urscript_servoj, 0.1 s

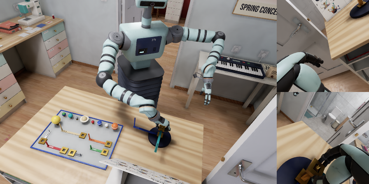R joints 64 42 -58 71 104 -61 2, 588 -124 106, -9 8 -99, 66 75 0, 29, tips 12 19 104, 19 60 105, 5 60 105. L joints 68 80 -84 117 62 -47 69, 473 264 112, 0 0 -100, -96 29 0, 81, tips 13 10 103, 20 -89 104, 5 -90 105. Torso joints 315. Base. Camera 1042 -514 888, -67 33 -67, 38 92 7
servoj([1.1167, 0.7374, -1.0076, 1.2314, 1.8214, -1.0605, 0.0302]) # right
rq_move(164) # right
set_thumb([0.012, 0.019, 0.104]) # right
set_index([0.019, 0.060, 0.105]) # right
set_middle([0.005, 0.060, 0.105]) # right
servoj([1.1897, 1.3905, -1.4607, 2.0401, 1.0833, -0.8261, 1.2024]) # left
rq_move(0) # left
set_thumb([0.013, 0.010, 0.103]) # left
set_index([0.020, -0.089, 0.104]) # left
set_middle([0.005, -0.090, 0.105]) # left
set_torso([0.315])
set_base([0.000, 0.000, 0.0000])

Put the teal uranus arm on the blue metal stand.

servoj([1.1022, 0.7241, -1.0070, 1.2130, 1.8123, -1.0463, 0.0084]) # right
rq_move(211) # right
set_thumb([0.013, 0.037, 0.099]) # right
set_index([0.019, 0.051, 0.103]) # right
set_middle([0.005, 0.051, 0.102]) # right
